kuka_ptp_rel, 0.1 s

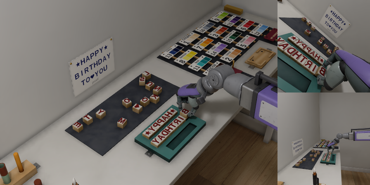R joints 2 86 26 8 -49 -13, 664 13 846, 0 1 -100, 99 14 0, 8, tips 15 26 122, 15 66 123, 7 32 71, -8 28 65, -17 31 56. Torso joints 584. Base. Camera 38 776 1743, 58 -51 -64, -67 -74 -2

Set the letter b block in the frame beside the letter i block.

PTP_REL {A1 0.06, A2 -0.38, A3 0.3, A4 0.10, A5 0.36, A6 -0.16}
GRIP(0.0)
